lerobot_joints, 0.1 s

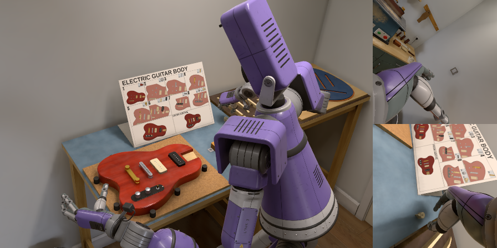R joints -12 57 21 102 41 -43 -12, 381 -539 59, 7 -43 -90, 98 19 -1, 18, tips 15 24 124, 15 71 126, 6 43 74, -10 40 66. L joints 6 26 48 115 83 -51 54, 430 432 309, 72 -70 0, -69 -71 12, 96, tips 15 12 123, 21 -106 124, 4 -106 125, -13 -107 122. Torso joints 491. Base. Camera -190 1085 1181, 35 -73 -58, -88 -47 5
{"right_j1.pos": -12.2, "right_j2.pos": 56.8, "right_j3.pos": 20.8, "right_j4.pos": 102.0, "right_j5.pos": 41.3, "right_j6.pos": -43.5, "right_j7.pos": -12.4, "right_grip.pos": 18, "right_thumb_x.pos": 14.7, "right_thumb_y.pos": 24.2, "right_thumb_z.pos": 124.2, "right_index_x.pos": 14.9, "right_index_y.pos": 70.5, "right_index_z.pos": 125.7, "right_middle_x.pos": 6.3, "right_middle_y.pos": 43.1, "right_middle_z.pos": 74.2, "right_ring_x.pos": -9.8, "right_ring_y.pos": 40.2, "right_ring_z.pos": 66.0, "left_j1.pos": 5.5, "left_j2.pos": 26.1, "left_j3.pos": 48.3, "left_j4.pos": 114.8, "left_j5.pos": 83.1, "left_j6.pos": -50.6, "left_j7.pos": 54.2, "left_grip.pos": 100, "left_thumb_x.pos": 15.0, "left_thumb_y.pos": 12.0, "left_thumb_z.pos": 123.1, "left_index_x.pos": 21.1, "left_index_y.pos": -105.6, "left_index_z.pos": 124.2, "left_middle_x.pos": 4.0, "left_middle_y.pos": -106.2, "left_middle_z.pos": 125.3, "left_ring_x.pos": -12.5, "left_ring_y.pos": -106.9, "left_ring_z.pos": 121.5, "t1.pos": 491.4, "forward.pos": 0.0, "left.pos": 0.0, "turn_left.pos": 0.0}

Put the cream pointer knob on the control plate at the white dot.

{"right_j1.pos": -11.4, "right_j2.pos": 56.3, "right_j3.pos": 19.5, "right_j4.pos": 101.2, "right_j5.pos": 40.5, "right_j6.pos": -42.8, "right_j7.pos": -12.3, "right_grip.pos": 19, "right_thumb_x.pos": 14.8, "right_thumb_y.pos": 24.2, "right_thumb_z.pos": 124.2, "right_index_x.pos": 14.7, "right_index_y.pos": 69.9, "right_index_z.pos": 125.6, "right_middle_x.pos": 6.2, "right_middle_y.pos": 43.2, "right_middle_z.pos": 74.4, "right_ring_x.pos": -9.8, "right_ring_y.pos": 39.8, "right_ring_z.pos": 65.9, "left_j1.pos": 5.6, "left_j2.pos": 26.1, "left_j3.pos": 48.3, "left_j4.pos": 114.8, "left_j5.pos": 83.1, "left_j6.pos": -50.6, "left_j7.pos": 54.2, "left_grip.pos": 100, "left_thumb_x.pos": 15.0, "left_thumb_y.pos": 12.0, "left_thumb_z.pos": 123.1, "left_index_x.pos": 21.1, "left_index_y.pos": -105.6, "left_index_z.pos": 124.2, "left_middle_x.pos": 3.9, "left_middle_y.pos": -106.2, "left_middle_z.pos": 125.3, "left_ring_x.pos": -12.6, "left_ring_y.pos": -106.9, "left_ring_z.pos": 121.5, "t1.pos": 491.4, "forward.pos": 0.0, "left.pos": 0.0, "turn_left.pos": 0.0}
